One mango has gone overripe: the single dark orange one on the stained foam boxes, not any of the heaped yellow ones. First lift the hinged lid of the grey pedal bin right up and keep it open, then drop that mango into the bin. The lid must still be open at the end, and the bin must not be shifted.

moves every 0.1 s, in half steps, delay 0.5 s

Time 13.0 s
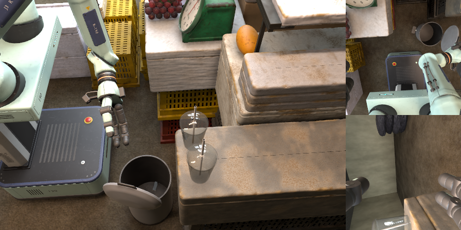C554 R451692370521528406506595530102t500437677i515561678m485562678e420585437 L462596466500600500506500400152t500592677i515409678m485409678e387557504

R524430509520474509500e401408439
R529438512520474509500e414424417
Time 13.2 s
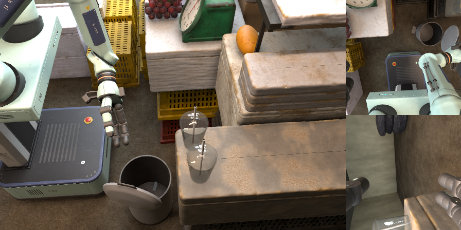C554 R452688370523531408504594533102t500437677i515561678m485562678e418582436 L462596466500600500506500400152t500592677i515409678m485409678e387557504

R539444514520474509500e423438406
R549444519522472509500
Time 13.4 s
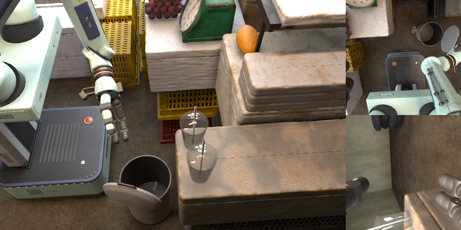C554 R453681370530537412498592539102t500437677i515561678m485562678e411573431 L462596465500600500506500400152t500592677i515409678m485409678e387557504

R559448523522472509500
R567454526522472507500
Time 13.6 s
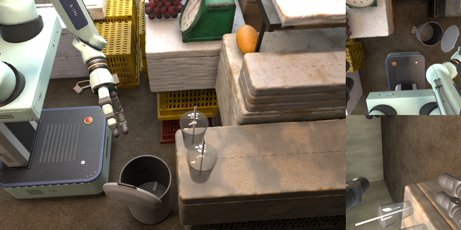C554 R455676371536543417493590544102t500437677i515561678m485562678e400562425 L461596466500600500506500400152t500592677i515409678m485409678e387557504

R576460532522472507500
R580466538524470509500
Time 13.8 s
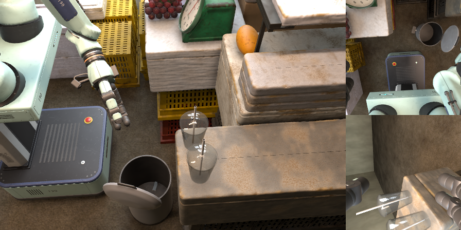C554 R459670373541551425485586550102t500437677i515561678m485562678e391555415 L462596465500600500506500400152t500592677i515409678m485409678e387556504

R586472545524470509500
R590476547524470507500
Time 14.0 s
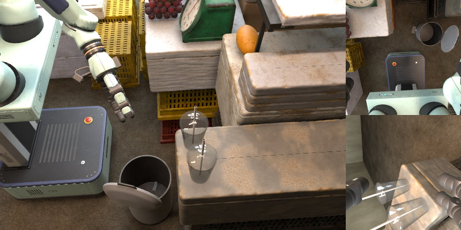C554 R465665376547558434477580554102t500437677i515561678m485562678e384552404 L461596466500600500506500400152t500592677i515409678m485409678e387557504

R591482553522472507500
R589486559522472507500
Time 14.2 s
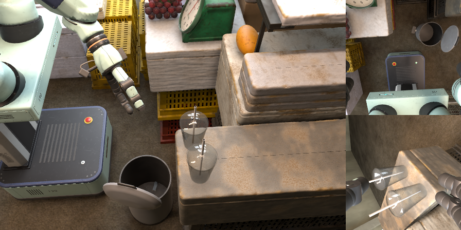C554 R476660380552567446466574559102t500437677i515561678m485562678e381550397 L462596466500600500506500400152t500592677i515409678m485409678e387557504

R589490563522472509500
R587494565522474507500
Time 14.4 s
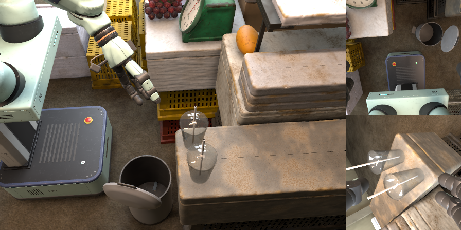C554 R485657386555573458457567561102t500437677i515561678m485562678e381551394 L461596465500600500506500400152t500592677i515409678m485409678e387557504

R582498570520474507500
R578502576520476507500
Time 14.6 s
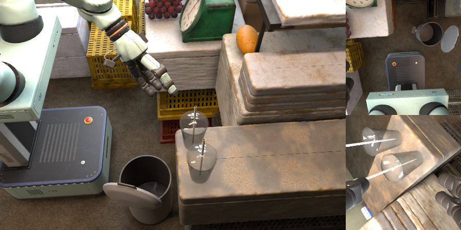C554 R495655392556577469449561561102t500437677i515561678m485562678e384552392 L462596466500600500506500400152t500592677i515409678m485409678e387556504

R572502582520476507500
R568504586520476507500
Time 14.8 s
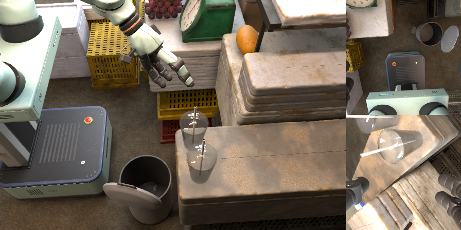C554 R502654397556580478443556560102t500437677i515561678m485562678e389554392 L461596466500600500506500400152t500592677i515409678m485409678e387556504

R559506589520478507500
R553508595518478507500
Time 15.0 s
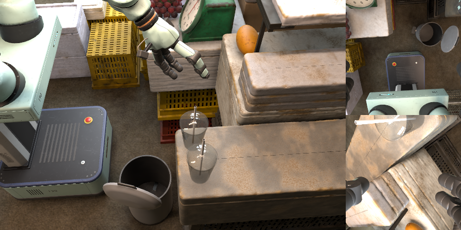C554 R511654404555583489436550558102t500437677i515561678m485562678e395557391 L462596465500600500506500400152t500592677i515409678m485409678e387556504

R545508600518480507500
R537508604516482507500
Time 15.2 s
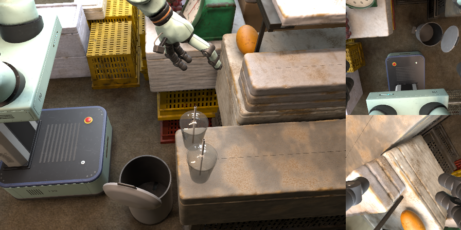C554 R520654416553585502429543555102t500437677i515561678m485562678e402562390 L462596466500600500506500400152t500592677i515409678m485409678e387556504

R529514604514482505500
R523520601514484503500
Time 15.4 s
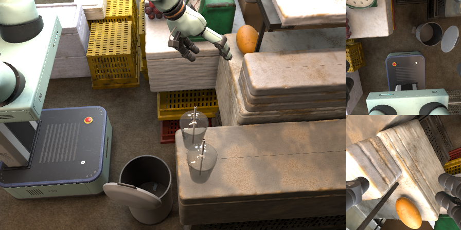C554 R525654423551586509425539553102t500437677i515561678m485562678e410567390 L462596466500600500506500400152t500592677i515409678m485409678e387556504

R524528581510490503500
R527534555506494502500
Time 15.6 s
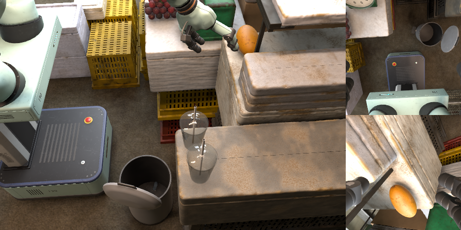C554 R531654436546586520419533548102t500437677i515561678m485562678e416573391 L462596466500600500506500400152t500592677i515409678m485409678e387556504

R520526531
hold
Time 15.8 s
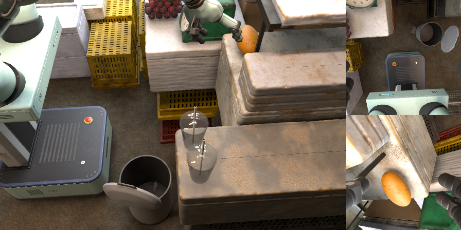C554 R533655445544586525416530545102t500437677i515561678m485562678e422578395 L462596466500600500506500400152t500592677i515409678m485409678e387556504

hold
hold
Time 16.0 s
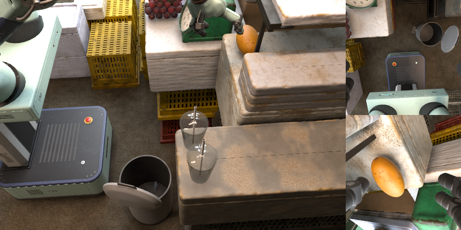C554 R536658454542586530414527542102t500437677i515561678m485562678e427583398 L462596466500600500506500400152t500592677i515409678m485409678e387557504

R516508505508498496500
R536518510514496493500t500497499i500503500m500503500
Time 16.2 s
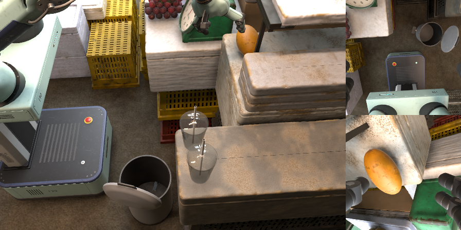C554 R539662458541586531413526542102t500437677i515561678m485562678e430588401 L462596466500600500506500400152t500592677i515409678m485409678e387557504

R555534515521496489500
R569546522523496487500
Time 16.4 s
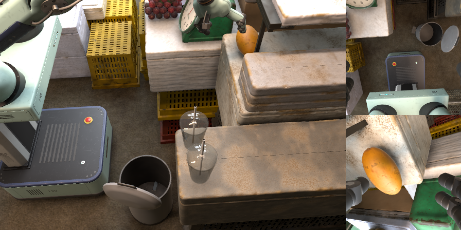C554 R538661458541586531413526542102t500437677i515561678m485562678e430588401 L461596466500600500506500400152t500592677i515409678m485409678e387557504

R571556524518496491500t500499500
R567558524512496495500
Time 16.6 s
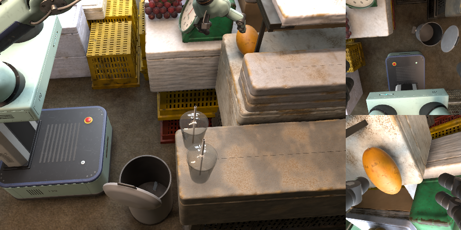C554 R540662459542585533413526542102t500437677i515561678m485562678e431589400 L461596466500600500506500400152t500592677i515409678m485409678e387557504

R551550521506498496500
R537538516
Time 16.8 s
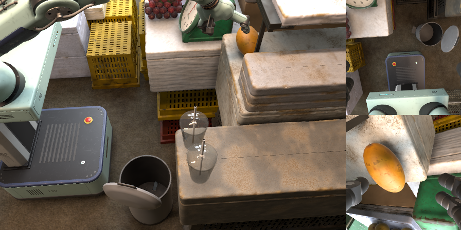C554 R545665460544581540413526542106t500435676i515563678m485564678e434594398 L462596466500600500506500400152t500592677i515409678m485409678e387557504

R527526513
R520522509
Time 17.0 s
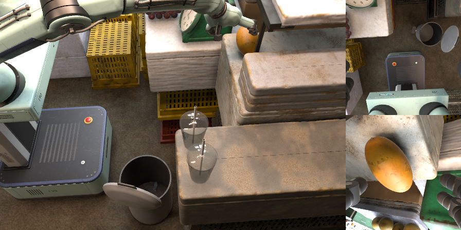C554 R553671463546576546413526543107t500434676i515564678m485564678e439605399 L462596466500600500506500400152t500592677i515409678m485409678e387556504

R512514505
hold
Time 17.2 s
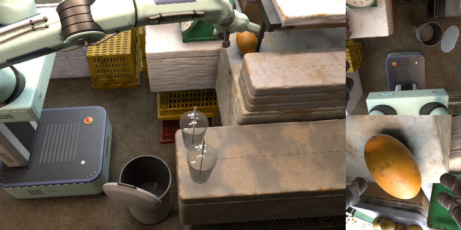C554 R559677465545575548413526542108t500434676i515564678m485564678e443615403 L462596466500600500506500400152t500592677i515409678m485409678e387557504

hold
hold
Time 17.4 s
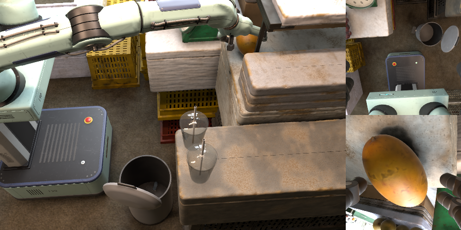C554 R562679467546575548413526542108t500434676i515564678m485564678e445621407 L461596466500600500506500400152t500592677i515409678m485409678e387557504

Rt500503500i500498500m500498500
Rt500506500i500495500m500494500
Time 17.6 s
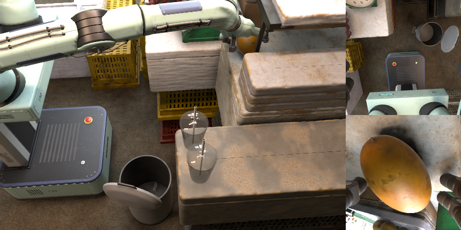C554 R563681467546575548413526542108t500434676i515564678m485564678e446625409 L462596466500600500506500400152t500592677i515409678m485409678e387557504

hold
Ri500494500m500494500
Ri500494500m500494500
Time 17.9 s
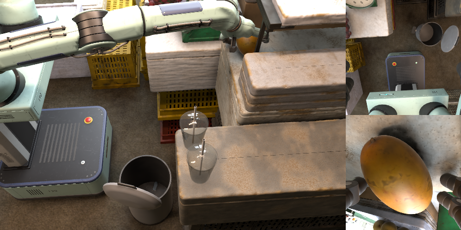C554 R563681467546575548413526543108t500434676i515564678m485564678e446625409 L462596466500600500506500400152t500592677i515409678m485409678e387557504

Rt500501500i500494500m500494500
Rt500502500i500494500m500494500
Rt500504500i500495500m500499500
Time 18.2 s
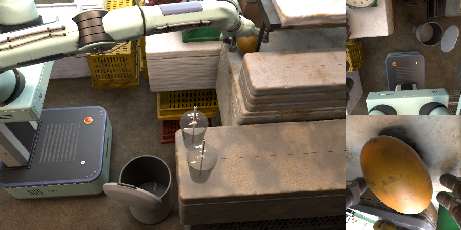C554 R563681467546575548413526543099t500438676i515561678m485560678e446625409 L462596466500600500506500400152t500592677i515409678m485409678e387557504

Rt500504500i500495500
Rt500504500i500495500
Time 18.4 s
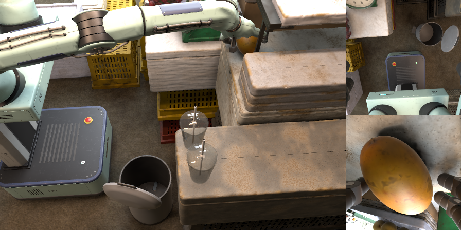C554 R563681467546575548413526543096t500439676i515559678m485558678e446625409 L462596466500600500506500400152t500592677i515409678m485409678e387557504

Rt500504500i500495500
Rt500501500i500499500
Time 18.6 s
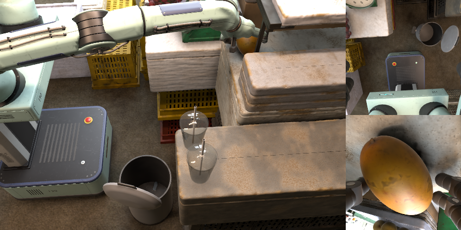C554 R563681467546574548413526543093t500440676i515555678m485555678e446625409 L462596466500600500506500400152t500592677i515409678m485409678e387557504

Rt500507500i500495500m500494500
Rt500514500i500490500m500488500
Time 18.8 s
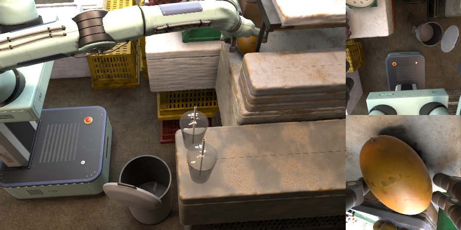C554 R563681467546574548413526543089t500442676i515552678m485555678e446625409 L462596466500600500506500400152t500592677i515409678m485409678e387557504

R498498500t500519498i500485498m500484499
R488492495498500504500
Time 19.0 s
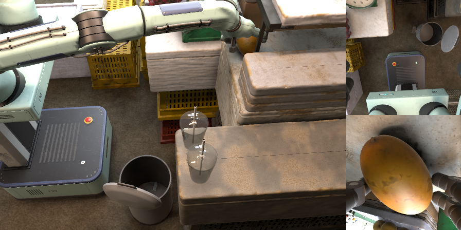C554 R563681467546574548413526543086t500444676i515550678m485555678e446625409 L462596466500600500506500400152t500592677i515409678m485409678e387557504

R473482489494500508500t500519498i500484498m500483499
R451466481487500511500t500519498
R429454474483500515500t500519498i500483498m500484499
R412454465479498521500t500519497i500481497m500486498
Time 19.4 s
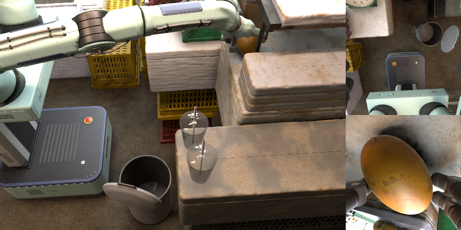C554 R563681467546574548413526543083t500446677i515549678m485554678e446624409 L462596466500600500506500400152t500592677i515409678m485409678e387557504

R404466461477498523500
R404494457475498525500
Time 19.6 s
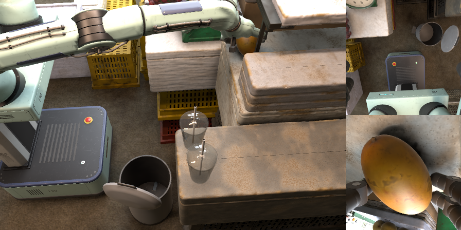C554 R562681467545576547413525542079t500448676i515547678m485552678e445621408 L462596466500600500506500400152t500592677i515409678m485409678e387557504

R410526457475498527500
R426558458479498523500
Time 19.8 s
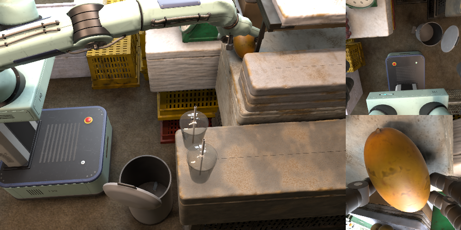C554 R556677464542580543412524541073t500451676i515546678m485547678e442611405 L462596466500600500506500400152t500592677i515409678m485409678e387557504

R440578461481498519500
R450590461483498517500e506510506
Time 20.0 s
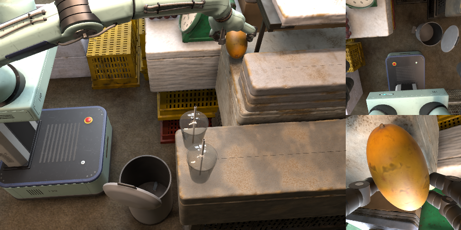C554 R543673459534587535410519538071t500452676i515545678m485546678e438601403 L462596466500600500506500400152t500592677i515409678m485409678e387557504

R454594466487498515500e510516507
R458596466489500511500
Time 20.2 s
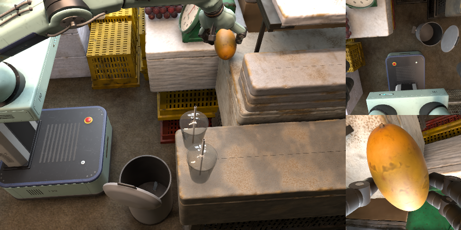C554 R533676454525593527408515536071t500452676i515545678m485546678e435595402 L461596466500600500506500400152t500592677i515409678m485409678e387557504

R462596464489500509500
R462596464489500509500
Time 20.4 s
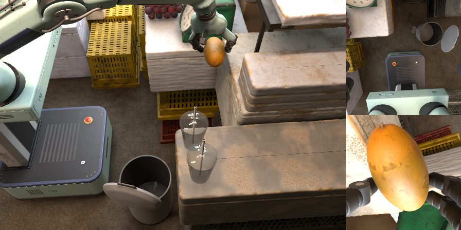C554 R527684450519596521407511535071t500452676i515545678m485546678e434595401 L462596466500600500506500400152t500592677i515409678m485409678e387557504

R462596464492500508500
R460596466492498506500
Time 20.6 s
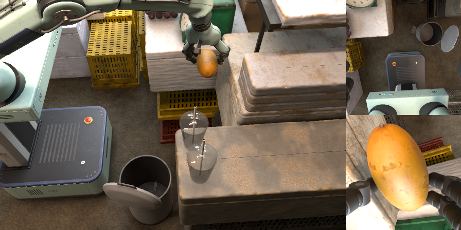C554 R523692447515597517406508534071t500452676i515544678m485546678e435596402 L462596466500600500506500400152t500592677i515409678m485409678e387557504

R458596466492498506500
R458594464494500508500
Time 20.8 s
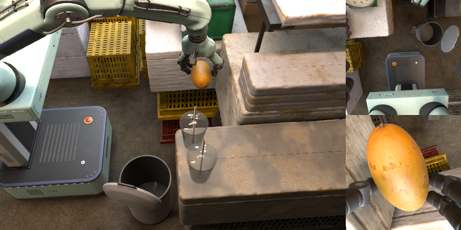C554 R519703443511598514406506534071t500452676i515544678m485546678e437599401 L462596466500600500506500400152t500592677i515409678m485409678e387557504

R458594464494500508500
R458594464494500506500
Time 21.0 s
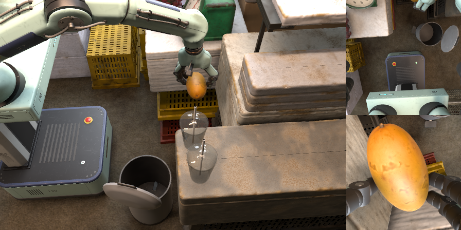C554 R514716438507599510406503534071t500452676i515544678m485546678e438602401 L462596466500600500506500400152t500592677i515409678m485409678e387557504

R456594464494500504500
R454594462496500504500
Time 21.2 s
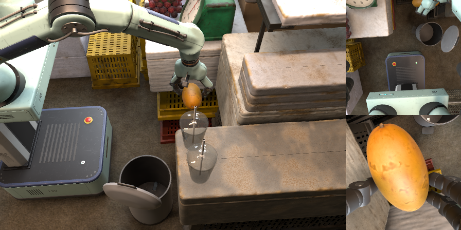C554 R509727434505600507406503533071t500452676i515544678m485546678e440605400 L462596466500600500506500400152t500592677i515409678m485409678e387557504

R454592464496500504500
R454590462494500504500
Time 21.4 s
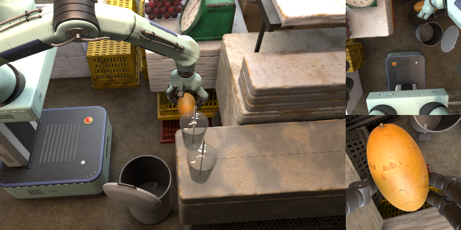C554 R506735431503600506406501533071t500452676i515544678m485546678e442610399 L462596466500600500506500400152t500592677i515409678m485409678e387557504

R452590465494500506500
R450590463
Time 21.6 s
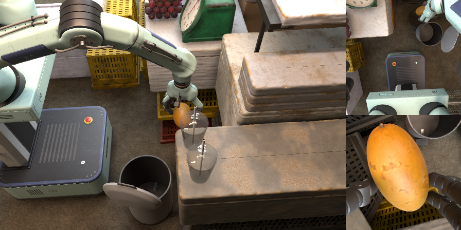C554 R501746427501600503406500533071t500452676i515544678m485546678e443615399 L462596466500600500506500400152t500592677i515409678m485409678e387557504

R450590461496500504500
R448590461496500504500e510562509
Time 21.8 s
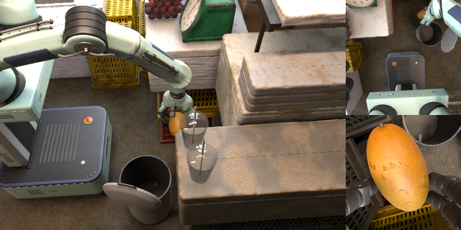C554 R496756423499600502406499533071t500452676i515544678m485546678e445620398 L462596466500600500506500400152t500592677i515409678m485409678e387557504

R448590463494500504500e505560510
R448590463e506566506
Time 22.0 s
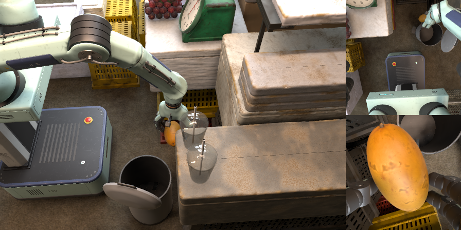C554 R490769418497600500406497533071t500452676i515544678m485546678e446626398 L462596466500600500506500400152t500592677i515409678m485409678e387557504

R450590463496498504500
R450590463496498504500
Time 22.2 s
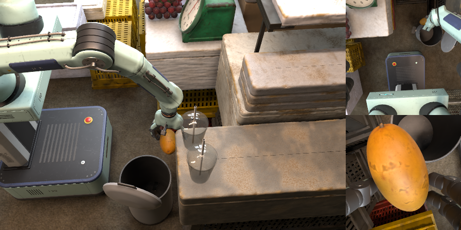C554 R486776415496600499406497533071t500452676i515544678m485546678e447632397 L462596466500600500506500400152t500592677i515409678m485409678e387557504

R450592465496500504500
R452592469496500502500
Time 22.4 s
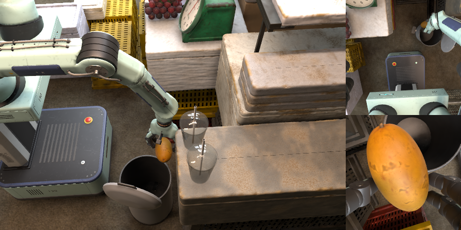C554 R479789410494600497406495533071t500452676i515544678m485546678e448639398 L462596466500600500506500400152t500592677i515409678m485409678e387557504

R455592472496500502500
R465584478496500502500
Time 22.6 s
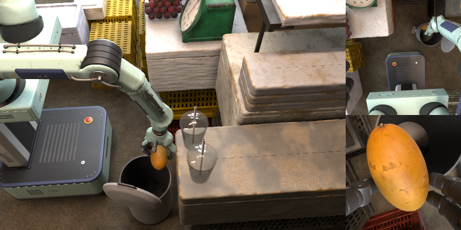C554 R475797407493600496406495533071t500452676i515544678m485546678e448647397 L462596466500600500506500400152t500592677i515409678m485409678e387556504

R477574485
R486562491498500500500
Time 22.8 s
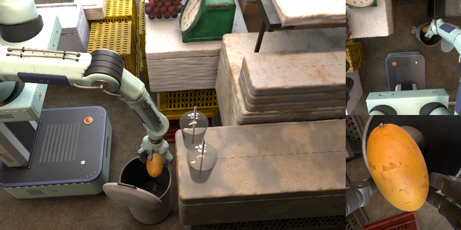C554 R469807403491599495406494532071t500452676i515544678m485546678e447656397 L462596465500600500506500400152t500592677i515409678m485409678e387556504

R492550496
R498528500
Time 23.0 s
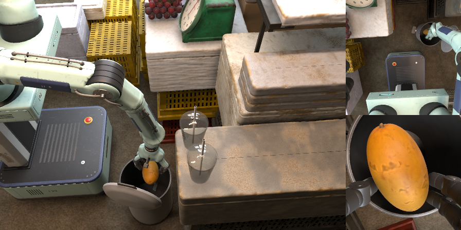C554 R464817400490599493406493533071t500452676i515544678m485546678e446666396 L462596465500600500506500400152t500592677i515409678m485409678e387556504

hold
R502496500
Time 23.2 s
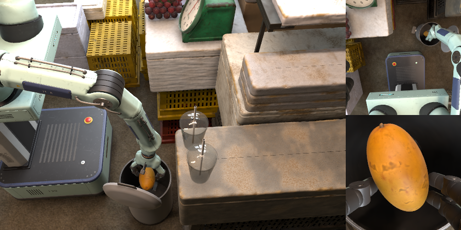C554 R460829397489599492406492533071t500452676i515544678m485546678e443674396 L462596465500600500506500400152t500592677i515409678m485409678e387556504

hold
hold
